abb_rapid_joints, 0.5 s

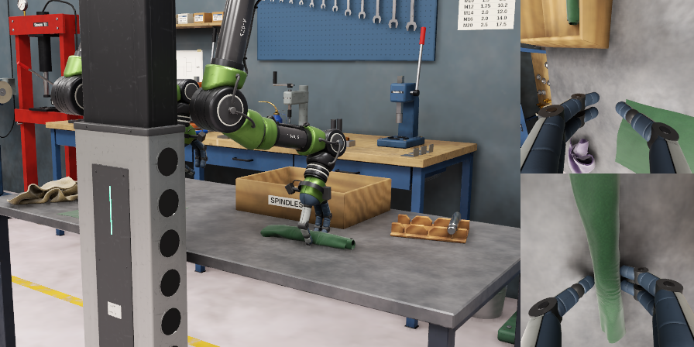R joints 16 -23 102 -12 -113 -20, 234 -283 18, 7 1 -100, 100 4 7, 35, tips 0 -27 145, 12 25 146, -12 25 146. L joints -8 -30 126 2 -107 8, 314 195 135, 48 0 -88, -88 0 -48, 23, tips 0 20 146, 12 -19 147, -12 -20 146. Torso joints 817. Base. Camera -1127 -1137 458, 79 59 -17, 60 -80 0
T_ROB_R: MoveAbsJ [16.2,-22.8,101.6,-11.6,-113.2,-20.0], vmax, fine, tool0;
T_ROB_R: g_MoveTo 34.7;
T_ROB_R: Set_thumb [0.0,-26.5,145.0];
T_ROB_R: Set_index [11.5,25.3,146.3];
T_ROB_R: Set_middle [-11.5,25.1,146.4];
T_ROB_L: MoveAbsJ [-7.6,-30.0,126.2,1.6,-107.1,7.6], vmax, fine, tool0;
T_ROB_L: g_MoveTo 22.9;
T_ROB_L: Set_thumb [0.0,20.4,145.6];
T_ROB_L: Set_index [11.5,-19.5,146.7];
T_ROB_L: Set_middle [-11.5,-19.6,146.4];
Set_torso [817.3];
Set_base [0.0,0.0,0.0];

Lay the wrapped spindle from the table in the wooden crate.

T_ROB_R: MoveAbsJ [15.8,-22.6,101.2,-11.7,-113.1,-19.5], vmax, fine, tool0;
T_ROB_R: g_MoveTo 12.5;
T_ROB_R: Set_thumb [0.0,-19.7,144.9];
T_ROB_R: Set_index [11.5,17.6,146.4];
T_ROB_R: Set_middle [-11.5,17.2,146.6];
T_ROB_L: g_MoveTo 23.2;
T_ROB_L: Set_thumb [0.0,20.3,145.7];
T_ROB_L: Set_index [11.5,-19.5,146.9];
T_ROB_L: Set_middle [-11.5,-19.3,147.2];
Set_base [0.0,0.2,0.0];
